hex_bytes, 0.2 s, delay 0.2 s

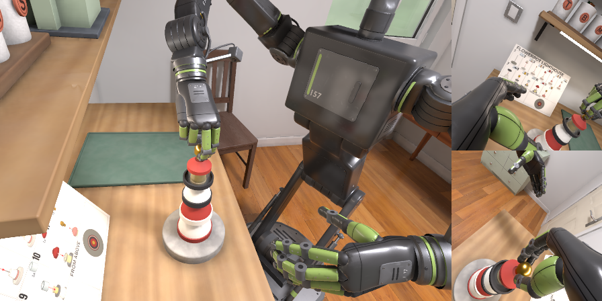R -10 324 436, -2 100 0, 38 0 -93, 19, tips 17 27 125, 25 59 126, 6 63 125, -10 43 56, -22 41 51. L 160 318 247, -59 37 71, 77 0 64, 96, tips 15 12 123, 21 -106 124, 4 -106 125, -13 -107 122, -28 -104 102. Base. Camera 625, 7 59 80, 99 -12 0

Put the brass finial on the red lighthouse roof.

8007F280A80981132A9217F97C07FA8098AC7F47FF84C7FF8027E98367F780481B8027FD805800800800000800800800800800800800800800800800800800800800800800800
